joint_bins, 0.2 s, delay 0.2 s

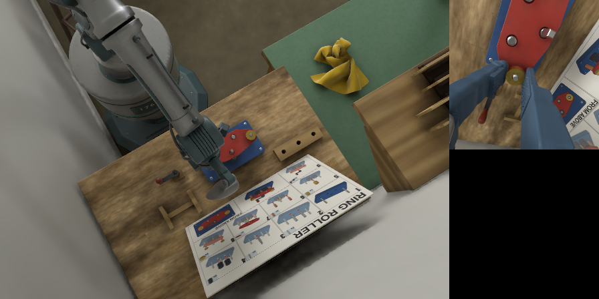R joints -7 11 111 0 53 91, 504 59 92, 8 0 -100, 99 12 8, 26. Torso joints 39. Camera 633 26 1033, -15 9 -98, 52 85 0

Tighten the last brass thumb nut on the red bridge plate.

128 128 128 128 128 128 103 128
